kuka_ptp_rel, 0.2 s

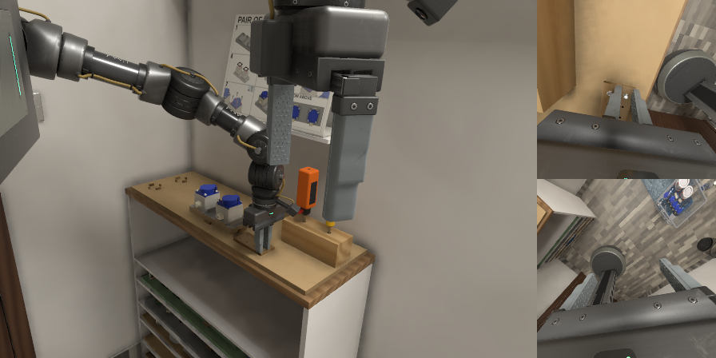R joints -27 136 36 114 -71 35 145, 441 -396 467, 0 0 -100, 0 -100 0, 110. L joints 75 9 -111 48 -62 4 70, 613 185 37, 0 0 -100, -89 -46 0, 18. Torso joints 915. Base. Camera 316 -661 570, 32 88 -35, 95 -32 5

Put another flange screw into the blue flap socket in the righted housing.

L: PTP_REL {A1 -0.03, A2 -0.09, A3 -0.01, A4 -0.16, A5 0.01, A6 0.02, A7 -0.05}
L: GRIP(0.0)
